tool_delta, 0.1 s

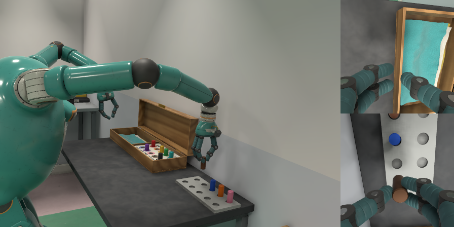R 156 390 1137, 0 100 2, -88 1 -48, 10, tips 0 -13 146, 12 13 147, -12 15 147. L -298 350 1617, 22 97 12, 85 -25 46, 8, tips 0 13 145, 12 -13 147, -12 -12 147. Base. Camera 508, 1 19 98, 100 -6 0

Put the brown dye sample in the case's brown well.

R471509486500500500490t500508497i500493498m500493498 L500500500500500500501t500500500i500500500m500500500 B500500500
